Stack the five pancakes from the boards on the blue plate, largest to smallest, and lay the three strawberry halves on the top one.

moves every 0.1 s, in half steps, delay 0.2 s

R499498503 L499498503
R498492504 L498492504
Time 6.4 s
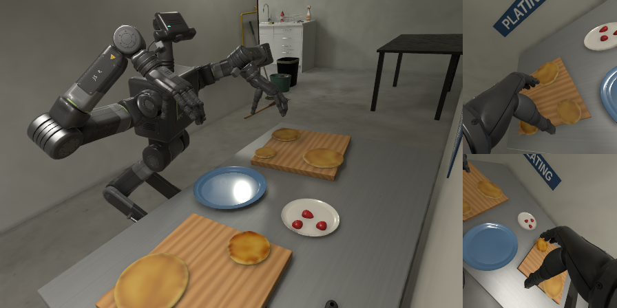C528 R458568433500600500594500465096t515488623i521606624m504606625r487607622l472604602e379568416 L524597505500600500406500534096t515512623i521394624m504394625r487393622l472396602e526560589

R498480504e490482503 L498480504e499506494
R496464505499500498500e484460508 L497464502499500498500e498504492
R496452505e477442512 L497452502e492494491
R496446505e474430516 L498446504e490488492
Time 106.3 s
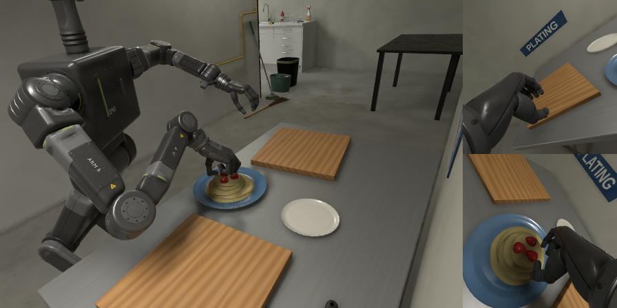C528 R481623447500600501600500504020t517522607i517571608m506543574r490541566l479539560e433603375 L506603532536591481419541542032t515477624i521430625m504429625r487429622l472428610e410548597

R524436394e490454422
R528458373t500499500i500501500
R527480371
R525492384
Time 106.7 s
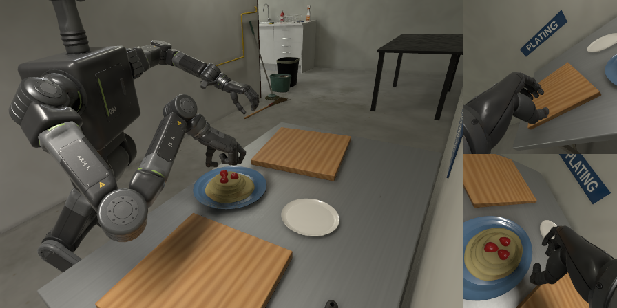C528 R486610426500600501600500504028t516517607i516577607m506543574r490541566l479539560e431594359 L506603532536591481419541542032t515477624i521430625m504429625r487429622l472428610e410548597

R518498414
R511498449
R506500475
hold
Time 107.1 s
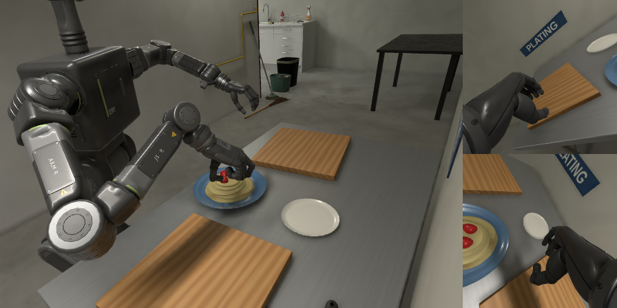C528 R490609407500600501600500504028t516517607i516577607m506543574r490541566l479539560e421589347 L506603532536591481419541542032t515477624i521430625m504429625r487429622l472428610e409548597

hold
hold
hold
hold
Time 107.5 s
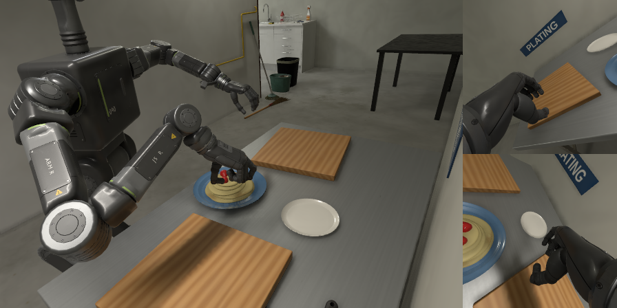C528 R490609407500600501600500504028t516517607i516577607m506543574r490541566l479539560e421589346 L506603532536591481419541542032t515477624i521430625m504429625r487429622l472428610e409548597

hold
hold
hold
hold
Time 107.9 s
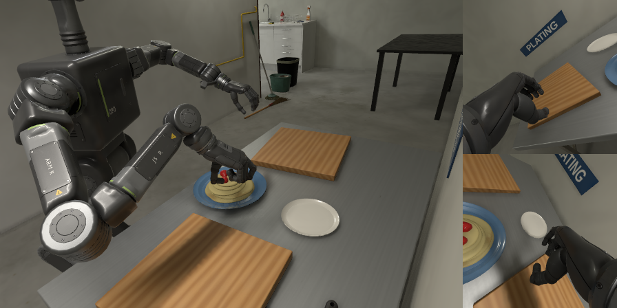C528 R490609407500600501600500504028t516517607i516577607m506543574r490541566l479539560e421589346 L506603532536591481419541542032t515477624i521430625m504429625r487429622l472428610e409548597

done
